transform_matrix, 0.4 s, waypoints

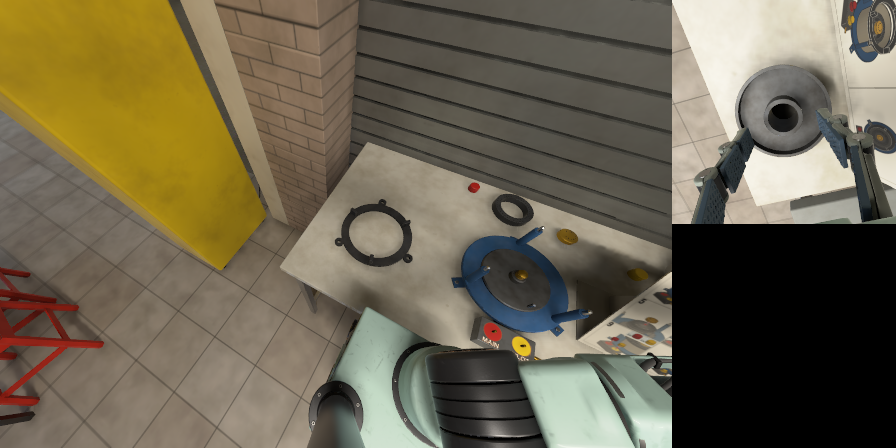R 250 -645 109, 0 0 -100, 100 1 0, 78. Base. Camera -21 168 711, 45 25 -86, 49 -87 0
matrix: -0.008 1.000 -0.003 0.250 1.000 0.008 0.003 -0.645 0.003 -0.003 -1.000 0.109; gripper: 0.078
base: 0.000 0.000 0.000

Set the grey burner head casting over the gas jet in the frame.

matrix: -0.008 1.000 -0.003 0.250 1.000 0.008 0.003 -0.645 0.003 -0.003 -1.000 0.067
